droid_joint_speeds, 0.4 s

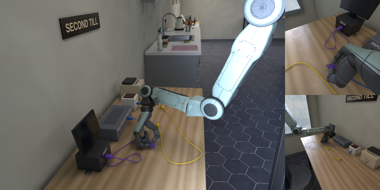R joints 20 14 81 29 -104 -41, 489 -37 12, -54 16 -83, 72 61 -34, 8, tips 22 37 128, 24 76 131, 8 52 90, -13 49 80. Torso joints 711. Base. Camera 228 865 668, 29 -88 -38, -96 -29 -5

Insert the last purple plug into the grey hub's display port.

[0.04, -0.03, -0.02, 0.03, 0.05, -0.07, 0.95, 0.000, 0.008, -0.003, 0.002, -0.009, -0.004, 0.002, 0.000, -0.004, 0.000, -0.001, -0.003, 0.000, 0.000, 0.000, 0.000]
